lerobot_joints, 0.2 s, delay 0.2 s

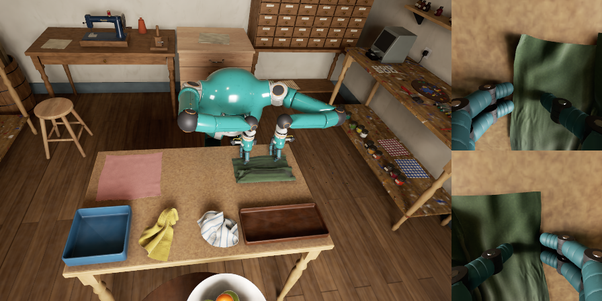R joints 127 37 -88 119 -83 75 109, 341 28 16, -1 0 -100, -100 2 1, 31, tips 0 -25 144, 12 23 146, -12 24 146. L joints 86 77 -51 143 -88 93 87, 333 194 16, -1 -1 -100, 100 0 -1, 31, tips 0 25 144, 12 -24 146, -12 -23 146. Torso joints 371. Base. Camera 1290 -266 1000, -71 14 -69, 13 99 7
{"right_j1.pos": 127.3, "right_j2.pos": 36.9, "right_j3.pos": -88.2, "right_j4.pos": 119.1, "right_j5.pos": -82.5, "right_j6.pos": 75.2, "right_j7.pos": 108.7, "right_grip.pos": 25, "right_thumb_x.pos": 0.0, "right_thumb_y.pos": -24.6, "right_thumb_z.pos": 144.2, "right_index_x.pos": 11.5, "right_index_y.pos": 23.5, "right_index_z.pos": 145.9, "right_middle_x.pos": -11.5, "right_middle_y.pos": 23.5, "right_middle_z.pos": 145.6, "left_j1.pos": 85.6, "left_j2.pos": 77.1, "left_j3.pos": -51.1, "left_j4.pos": 143.5, "left_j5.pos": -88.4, "left_j6.pos": 92.8, "left_j7.pos": 86.6, "left_grip.pos": 24, "left_thumb_x.pos": 0.0, "left_thumb_y.pos": 24.7, "left_thumb_z.pos": 144.3, "left_index_x.pos": 11.5, "left_index_y.pos": -23.6, "left_index_z.pos": 145.7, "left_middle_x.pos": -11.5, "left_middle_y.pos": -22.7, "left_middle_z.pos": 145.6, "t1.pos": 370.7, "forward.pos": 0.0, "left.pos": 0.0, "turn_left.pos": 0.0}

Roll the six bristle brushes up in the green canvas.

{"right_j1.pos": 126.5, "right_j2.pos": 37.0, "right_j3.pos": -88.4, "right_j4.pos": 118.3, "right_j5.pos": -82.1, "right_j6.pos": 75.0, "right_j7.pos": 107.4, "right_grip.pos": 3, "right_thumb_x.pos": 0.0, "right_thumb_y.pos": -9.4, "right_thumb_z.pos": 140.6, "right_index_x.pos": 11.5, "right_index_y.pos": 11.2, "right_index_z.pos": 143.4, "right_middle_x.pos": -11.5, "right_middle_y.pos": 11.8, "right_middle_z.pos": 143.2, "left_j1.pos": 85.6, "left_j2.pos": 76.8, "left_j3.pos": -51.5, "left_j4.pos": 142.2, "left_j5.pos": -88.0, "left_j6.pos": 92.8, "left_j7.pos": 85.7, "left_grip.pos": 2, "left_thumb_x.pos": 0.0, "left_thumb_y.pos": 8.0, "left_thumb_z.pos": 140.4, "left_index_x.pos": 11.5, "left_index_y.pos": -10.5, "left_index_z.pos": 143.5, "left_middle_x.pos": -11.5, "left_middle_y.pos": -10.3, "left_middle_z.pos": 143.4, "t1.pos": 370.4, "forward.pos": 0.0, "left.pos": 0.1, "turn_left.pos": 0.0}
